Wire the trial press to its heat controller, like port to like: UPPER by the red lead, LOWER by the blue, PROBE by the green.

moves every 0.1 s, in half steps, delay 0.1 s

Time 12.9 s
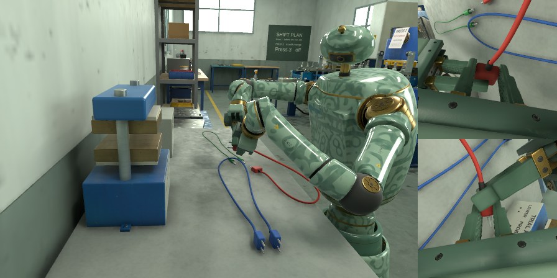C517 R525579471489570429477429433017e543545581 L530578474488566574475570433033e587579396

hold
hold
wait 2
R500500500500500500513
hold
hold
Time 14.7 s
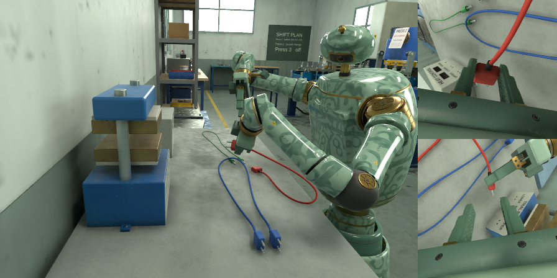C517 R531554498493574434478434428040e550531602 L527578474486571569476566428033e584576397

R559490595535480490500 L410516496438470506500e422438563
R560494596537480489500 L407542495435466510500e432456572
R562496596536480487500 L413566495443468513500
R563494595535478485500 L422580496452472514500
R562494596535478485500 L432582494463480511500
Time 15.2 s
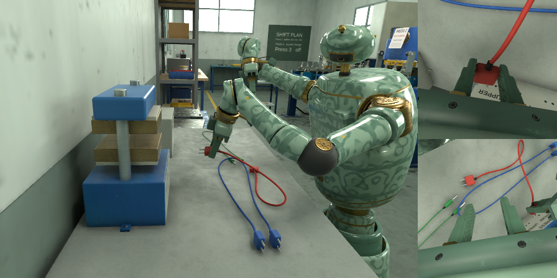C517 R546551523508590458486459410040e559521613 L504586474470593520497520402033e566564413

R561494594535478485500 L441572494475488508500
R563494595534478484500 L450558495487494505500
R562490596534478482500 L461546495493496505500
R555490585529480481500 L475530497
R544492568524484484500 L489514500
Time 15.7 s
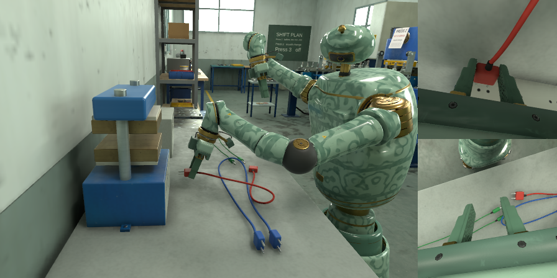C517 R562549548526596489502489401040e567516620 L489603472463593497508500400033e561569426

R529496544517490489500
R515496520
hold
hold
hold
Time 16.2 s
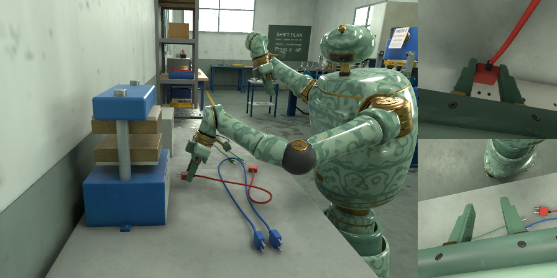C517 R568548558534594503509500400040e571514623 L487605472462593497508500400033e561570427

L492494490503500501500
L482490484503498501500
L479492487
L478496494
L478498498
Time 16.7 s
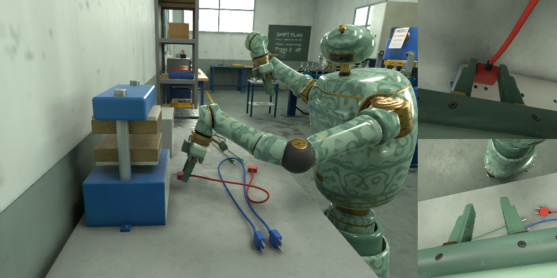C517 R568548558534594503509500400040e571514623 L483604470462593498509501400033e561569427

L480498498
L477500497
R500500500 L476500495
L477500497
L476500495
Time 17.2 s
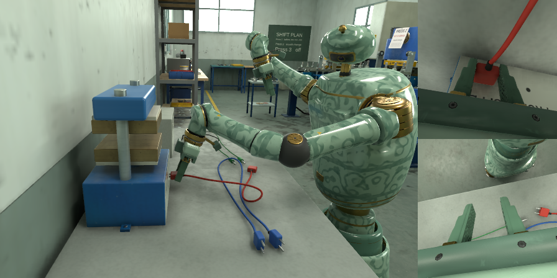C517 R569548558534594503509500400040e571514623 L478604470463593498509501400033e559567432

L479500496
hold
hold
L495498498501500502500
L504498498
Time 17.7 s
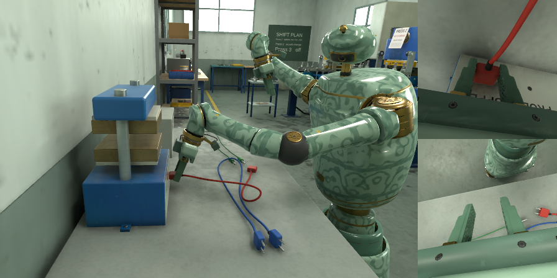C517 R569548558534594503509500400040e571514623 L477604470463593498508501400033e558566434

L504498500500500500500
R501502497503502501503 L504498500500500500517
R496514486508514503500
R488530470516530506503 L504494500
R479548450525548509500 L509478501
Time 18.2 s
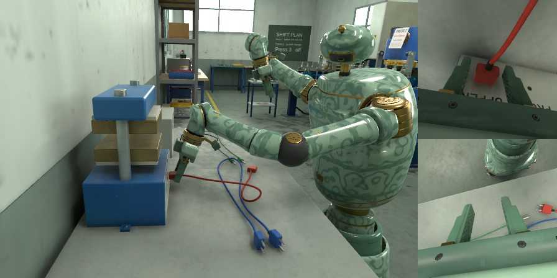C517 R567550556533594504502504400046e570514622 L478604470463593498508501400050e558567433

R474560437531562513503e452498436 L520456500
R471566430533568517500 L540432503
R471568430532572519500 L561412505
R471570430530572520500 L575404503502500499500
R469568431531572522504 L580404499
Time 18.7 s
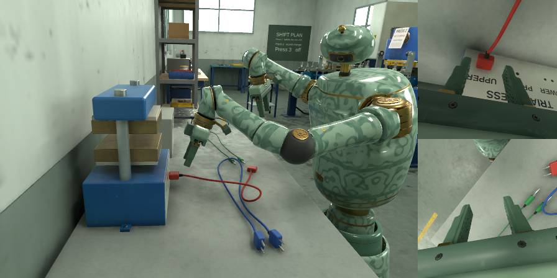C517 R560567539527595515445528421049e557515604 L488588470462593498508501400050e559562426

R468568429530572524500 L573404487
R470568428526570526500 L560404473
R471568430525570529500 L542408456500498496500
R469568431525570529500 L529414445500498494500
R468568429524570531500 L520418438
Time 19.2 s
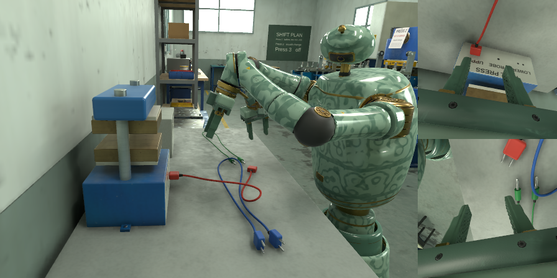C517 R551586520519595526405524480053e547522580 L504563463463593498509501400050e564546414

R470566432522568532500 L515422437500500496500
R477554445516556528500 L513434447
R483538459511540521500 L510452461
R489520479505522513500 L505474481
R497506493 L501490493
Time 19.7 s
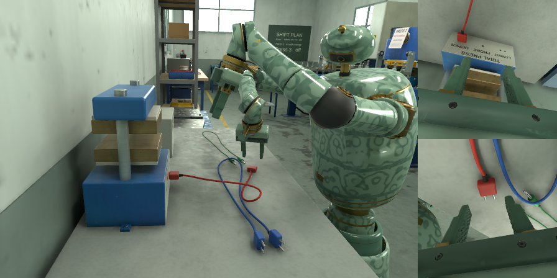C517 R545600506513593534405501531053e546531558 L507547450466594498509501400050e570533407

hold
hold
hold
hold
R501518502498502501497
R502538504498502501495
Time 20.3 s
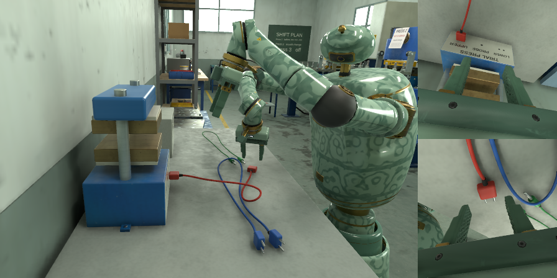C517 R545600506512593534405500532053e546531557 L507547449466594497509500400050e570532407

R502548510
R503548512500502500500
R505542513
R506534510
R505518507
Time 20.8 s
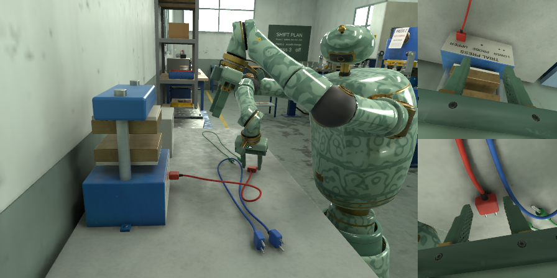C517 R545612508512594533406500534048e544539558 L507547449466594497509500400050e570532407

hold
hold
R500498500498500501460
R500498500498500501460
R501498502500500500460
